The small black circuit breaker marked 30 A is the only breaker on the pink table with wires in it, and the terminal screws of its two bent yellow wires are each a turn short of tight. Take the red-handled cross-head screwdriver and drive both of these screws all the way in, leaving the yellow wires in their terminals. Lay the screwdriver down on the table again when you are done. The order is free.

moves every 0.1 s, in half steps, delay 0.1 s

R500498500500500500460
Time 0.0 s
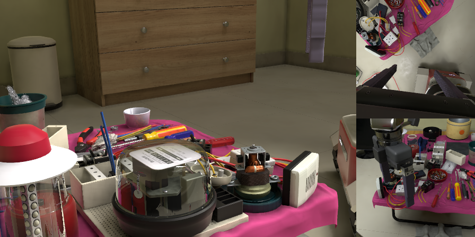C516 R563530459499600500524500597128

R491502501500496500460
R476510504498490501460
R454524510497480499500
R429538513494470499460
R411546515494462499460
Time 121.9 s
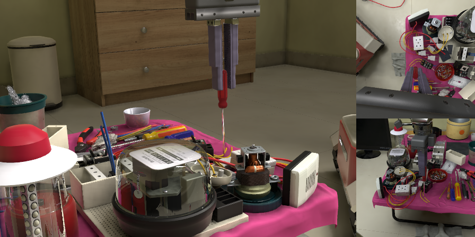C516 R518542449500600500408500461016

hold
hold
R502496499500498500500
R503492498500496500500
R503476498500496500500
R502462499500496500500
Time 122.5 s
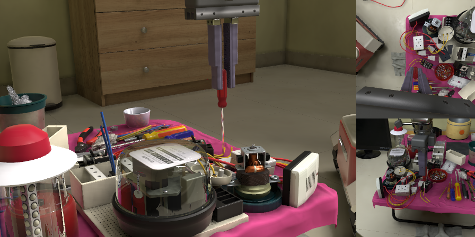C516 R518542449500600500409500459016

R492456496500496500500
R483460490500496500500
R473472485500496500500
R469486483500496500500
R473498485500496500500
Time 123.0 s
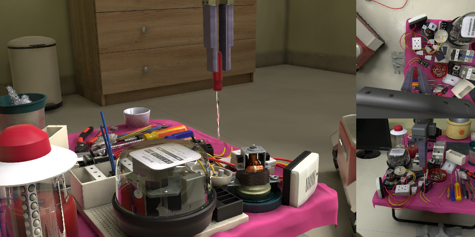C516 R515533447500600500410500456016

R480500489500496500500
R491504494500496500500
R496504498498496501500
hold
hold
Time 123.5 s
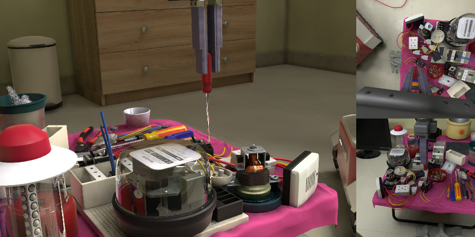C516 R510534445500600500412500453016

hold
R501504502
R503510501
R503510501
R500506500501498502500
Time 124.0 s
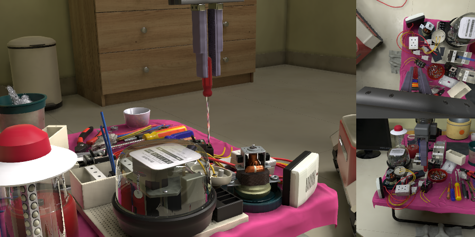C516 R511536445500600499412500453016

hold
R500502500501500502500
hold
hold
R498496501
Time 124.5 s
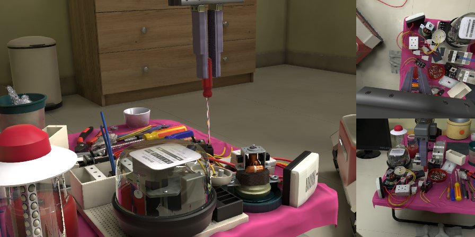C516 R511536445501600500412500452016

R498490501
R498496501
R500504500
R502508499
hold
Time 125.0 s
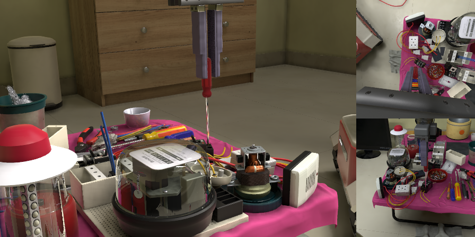C516 R510536445500600500412500452016

hold
hold
R500494500
R500490500
R500496500
R502506499
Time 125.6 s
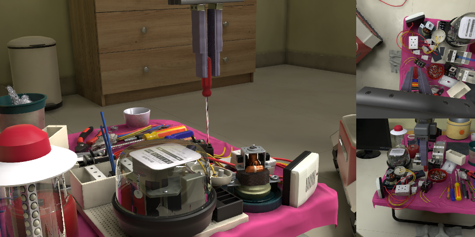C516 R510535445500600500412500452016

hold
R502502499
hold
hold
R500504500498540501500
R500504500498580501500
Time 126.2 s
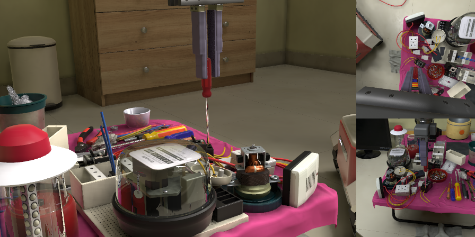C516 R510536445500600500412500452016

R499504498500598500500
R499504498500600500500
R498504501500600500500
R498504501498600501500
R499506503500602500500
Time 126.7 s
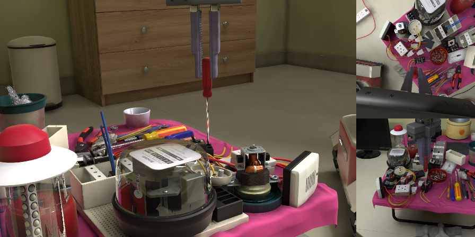C516 R510536445500600500404500529016

R501508502501602502500
R502510503501600502500
R502512503499600503500
R503514505499602503500
R503518505501602502500
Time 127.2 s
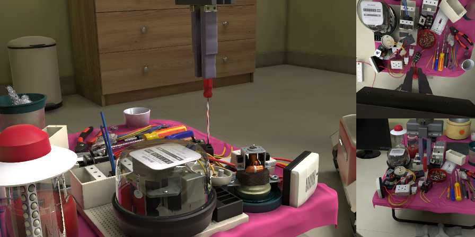C516 R509536445500600500462500593016

R503520505501600502500
R506522505501600502500
R509524506499600503500
R510526508499602503500
R510526508501602502500
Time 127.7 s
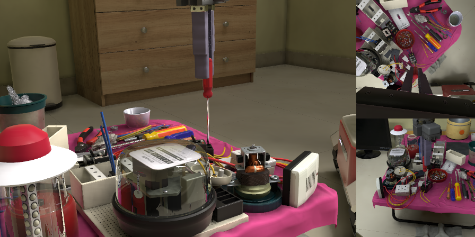C516 R509536446500600500548500588016

R509526506501584502500
R509526503501546502500
hold
R508526504
R508526504
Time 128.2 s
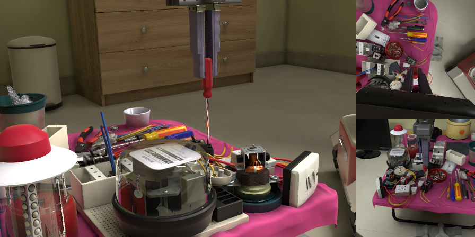C516 R509536446500600500587500549016

R508526504500516500500
R509526503501548502500
R511526505501558502500
R511526505501538502500
hold
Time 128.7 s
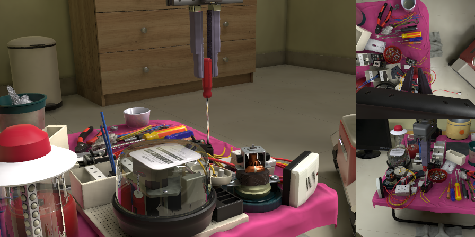C516 R509536446500600500596500527016

hold
R511528509494502502500
R513528515488506504500
R514528520485526503500
R515528519487548502500
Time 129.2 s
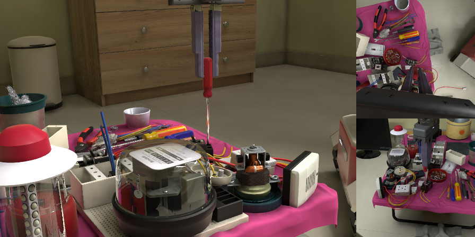C516 R510536448498600496598502520016

R516528516490560500500
R514528513493558497500
R511528509498538497500
R511526505
R509526503
